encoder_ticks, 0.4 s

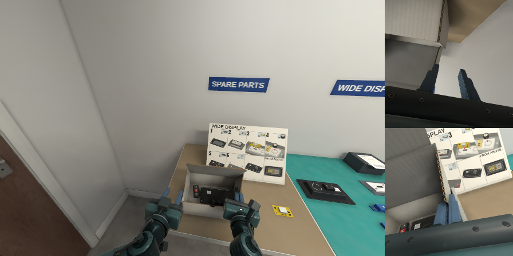R joints -1 12 -37 108 -58 -47 70, 501 -108 117, 98 -7 -16, -8 -100 -6, 2. L joints 6 40 -54 128 -41 -64 70, 433 143 139, 96 -4 -28, 6 100 6, 40. Torso joints 450. Base. Camera 118 15 606, 87 15 -47, 17 -98 0
2041,2182,1628,3272,1387,1514,2848,2,2119,2501,1434,3505,1585,1321,2850,40,450,0,0,2048

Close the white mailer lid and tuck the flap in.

2043,2178,1626,3265,1382,1508,2841,0,2398,2691,1458,3540,2187,1350,2515,40,450,0,0,2048
